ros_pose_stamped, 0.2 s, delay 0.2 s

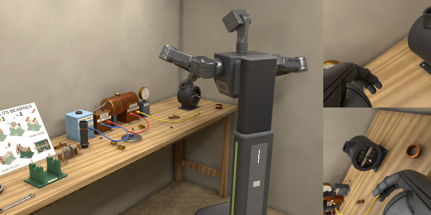R 452 -221 230, -7 100 -3, 76 3 -64, 46, tips 13 10 105, 20 69 106, 6 69 105, -8 33 56, -18 33 50. L 542 81 185, 11 -9 -99, -85 -52 -5, 47, tips 13 -10 105, 20 -69 106, 6 -69 105, -8 -34 55, -18 -33 50. Base. Camera -1781 1326 838, 87 -40 -28, -41 -91 1
right_pose: {position: {x: 0.4518, y: -0.2208, z: 0.2304}, orientation: {x: -0.640, y: -0.325, z: -0.272, w: 0.641}}
right_gripper: {position: 0.0463}
right_thumb: {thumb_x: 0.0126, thumb_y: 0.0097, thumb_z: 0.1048}
right_index: {index_x: 0.0200, index_y: 0.0686, index_z: 0.1056}
right_middle: {middle_x: 0.0056, middle_y: 0.0687, middle_z: 0.1054}
right_ring: {ring_x: -0.0082, ring_y: 0.0334, ring_z: 0.0556}
right_little: {little_x: -0.0181, little_y: 0.0327, little_z: 0.0500}
left_pose: {position: {x: 0.5415, y: 0.0810, z: 0.1852}, orientation: {x: 0.869, y: -0.489, z: 0.073, w: 0.013}}
left_gripper: {position: 0.0466}
left_thumb: {thumb_x: 0.0129, thumb_y: -0.0098, thumb_z: 0.1048}
left_index: {index_x: 0.0201, index_y: -0.0690, index_z: 0.1056}
left_middle: {middle_x: 0.0057, middle_y: -0.0690, middle_z: 0.1052}
left_ring: {ring_x: -0.0080, ring_y: -0.0339, ring_z: 0.0555}
left_little: {little_x: -0.0180, little_y: -0.0328, little_z: 0.0497}
base: {forward: 0.0000, left: 0.0000, turn_left: 0.000}

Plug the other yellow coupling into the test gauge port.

right_pose: {position: {x: 0.4520, y: -0.2215, z: 0.2302}, orientation: {x: -0.639, y: -0.325, z: -0.272, w: 0.642}}
right_gripper: {position: 0.0466}
right_thumb: {thumb_x: 0.0127, thumb_y: 0.0098, thumb_z: 0.1048}
right_index: {index_x: 0.0196, index_y: 0.0688, index_z: 0.1057}
right_ring: {ring_x: -0.0083, ring_y: 0.0333, ring_z: 0.0556}
right_little: {little_x: -0.0179, little_y: 0.0326, little_z: 0.0501}
left_pose: {position: {x: 0.5377, y: 0.0194, z: 0.1044}, orientation: {x: 0.862, y: -0.501, z: 0.075, w: 0.013}}
left_gripper: {position: 0.0468}
left_thumb: {thumb_x: 0.0129, thumb_y: -0.0099, thumb_z: 0.1048}
left_index: {index_x: 0.0199, index_y: -0.0695, index_z: 0.1052}
left_middle: {middle_x: 0.0050, middle_y: -0.0695, middle_z: 0.1046}
left_ring: {ring_x: -0.0080, ring_y: -0.0340, ring_z: 0.0550}
left_little: {little_x: -0.0179, little_y: -0.0328, little_z: 0.0497}
base: {forward: 0.0001, left: 0.0001, turn_left: 0.000}
